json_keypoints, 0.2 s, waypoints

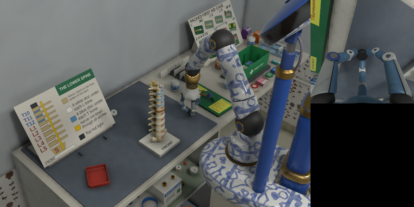R 424 -209 846, -1 1 -100, 33 94 0, 25, tips 0 -21 146, 17 9 146, -18 10 146. Base. Camera -268 1214 2102, 43 -67 -61, -85 -53 -1
{"arm": {"points": [425.5, -209.5, 966.2, 416.4, -230.0, 846.2, 431.1, -187.8, 846.2], "thumb": [0.0, -20.9, 145.9], "index": [17.2, 9.3, 146.1], "middle": [-17.8, 10.2, 146.4]}, "base": [0.0, 0.0, 0.000]}

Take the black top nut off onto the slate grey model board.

{"arm": {"points": [424.7, -208.3, 955.4, 418.4, -222.5, 835.5, 428.4, -194.0, 835.4], "thumb": [0.0, -13.4, 142.7], "index": [9.3, 5.0, 142.2], "middle": [-8.9, 4.4, 142.4]}, "base": [0.1, 0.0, 0.000]}
